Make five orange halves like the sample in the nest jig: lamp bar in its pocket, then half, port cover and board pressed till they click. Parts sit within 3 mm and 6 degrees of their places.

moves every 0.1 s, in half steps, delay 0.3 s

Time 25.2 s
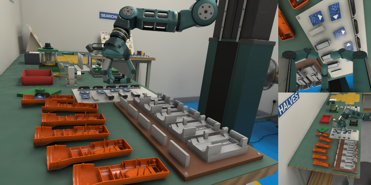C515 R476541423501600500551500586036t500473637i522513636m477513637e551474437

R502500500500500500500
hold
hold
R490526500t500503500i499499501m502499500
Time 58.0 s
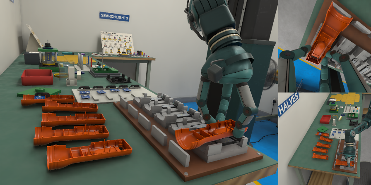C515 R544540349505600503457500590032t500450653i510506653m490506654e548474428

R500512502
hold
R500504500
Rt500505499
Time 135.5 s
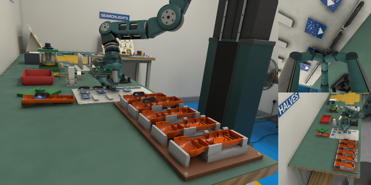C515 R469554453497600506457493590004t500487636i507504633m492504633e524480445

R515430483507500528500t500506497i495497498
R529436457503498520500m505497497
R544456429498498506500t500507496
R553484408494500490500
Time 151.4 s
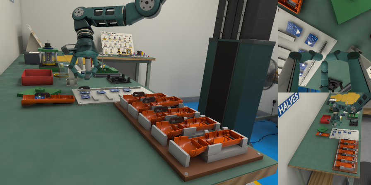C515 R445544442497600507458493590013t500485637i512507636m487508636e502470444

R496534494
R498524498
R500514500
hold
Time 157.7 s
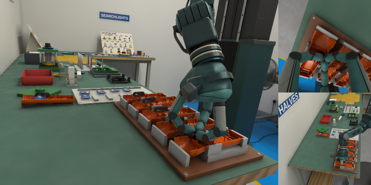C515 R531547344497600506457493590006t500486636i509505634m492505633e544482419

R504438494494500496500i502501502m498501503
R506468494492500496500i503501502m497502503
R506502494494500496500t500500501
R502514496496500498500
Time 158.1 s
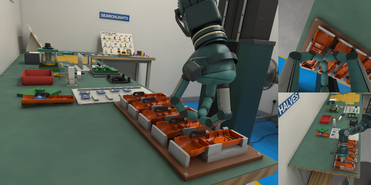C515 R531539344497600505457494590007t500486636i509505634m491505633e544482420

hold
hold
hold
Rt500506505i494497501m506497501
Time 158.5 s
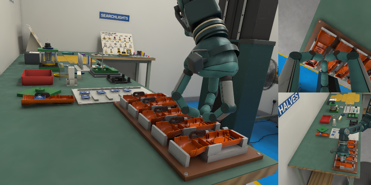C515 R532536342500600500457500590011t500486637i512507636m488507636e545482421

hold
Rt500506505
Rt500507503i494497501m506497501
Rt500509501i494497501m506497501
Rt500511498
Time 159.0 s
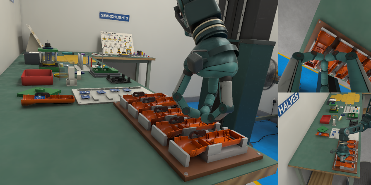C515 R532537342500600500457500590003t500490641i508505637m491505637e545482421

Ri494497500m506497500
Rt500510496i494497500m506497500
Ri494497500m506497500
Ri494497500m506497500
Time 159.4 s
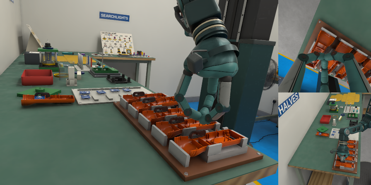C515 R532537342500600500457500590000t500494646i507504641m493504642e545482421

Rt500509495i494497500m506497500
Rt500507497i494497500m506497500
R500502500t500506498i494497500m506497500
R502514500t500506498i494497500m506497500
R502524500
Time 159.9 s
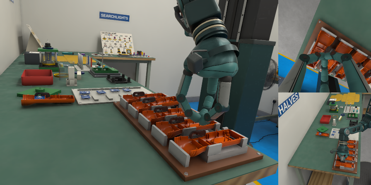C515 R532537342500600500457500590000t500494649i507504646m493504646e545482421

R500526500
R500522500
R500520500
R500524502
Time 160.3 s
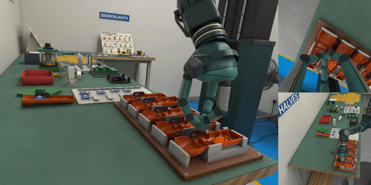C515 R532539342500600500457500590000t500492652i506504650m493504650e545482421

R500530502i494497497m506497497
R500534502i496498499m504498499
hold
hold
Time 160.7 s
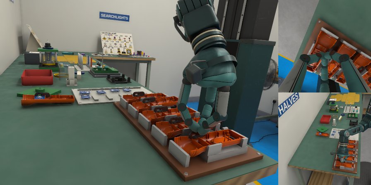C515 R532541342499600499457501590000t500492652i506504649m494504649e544482421

R502522502
R500508502
R500484504i498499500m502499500
R496462510502500498500
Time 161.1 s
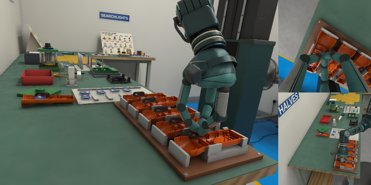C515 R532541342499600499457501590000t500493651i506504648m494504648e544482421

R481456539
R466472571
R464490577
R472504561
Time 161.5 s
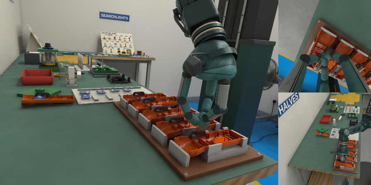C515 R532538343500600500457500590000t500493651i507504650m493504650e545483422

R483514535
R491516516
R496510506
R500504502
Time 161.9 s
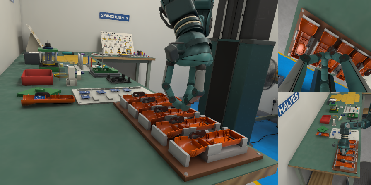C515 R525535358500600500457501590000t500493651i507504650m493504650e547484432

hold
hold
R500514500
R500526498
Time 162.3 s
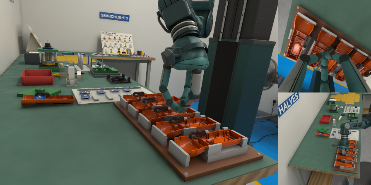C515 R524537359500600500457500590000t500493651i507504650m493504650e548484433

R500526500
R500522500
R500520502
R500524502
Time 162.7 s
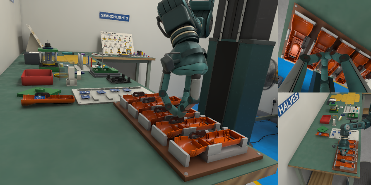C515 R524540359500600500457500590000t500493651i507504650m493504650e548484433

R500528502i498499500m502499500
R500532500
hold
hold
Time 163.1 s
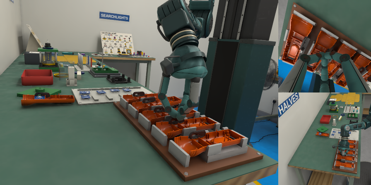C515 R524541359500600499457501590000t500493651i507504649m493504649e547484433

R502520502
R502506502
R500484502
R496462510
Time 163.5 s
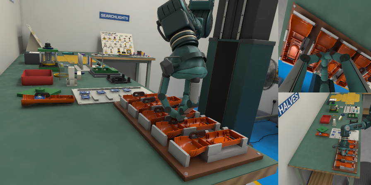C515 R524542359500600499457501590000t500493651i506504648m493504648e547484433

R481458541
R468472573
R466490575
R472504559
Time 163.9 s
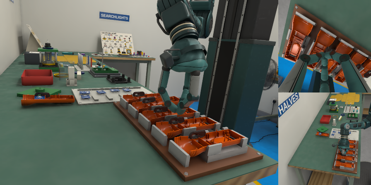C515 R524538359500600500457500590000t500493651i507504650m493504650e548484434

R481512535
R491514516
R496512506
hold
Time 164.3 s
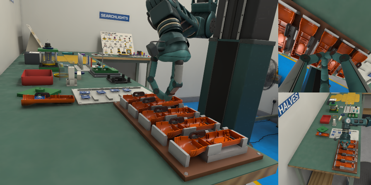C515 R517535375500600500457501590000t500493651i507504650m493504650e552484440

R500500502
hold
R500502500
R500514498
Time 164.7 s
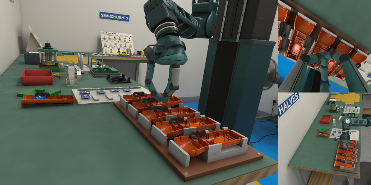C515 R516537376500600500457500590000t500493651i507504650m493504650e553484440

R500526500
R500526500
R500520500
R500518500
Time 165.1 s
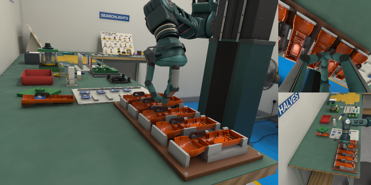C515 R516539376500600500457500590000t500493651i507504650m493504650e553484440

R500526502
R500528500
R500530500
R500530500
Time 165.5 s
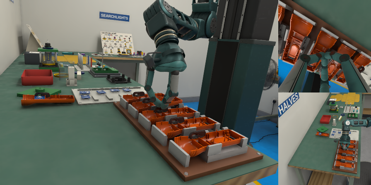C515 R516541376500600500457500590000t500493651i507504649m493504649e553484440

Ri499499501
R500520500
R500506500m501499501
R500482502
R496462510
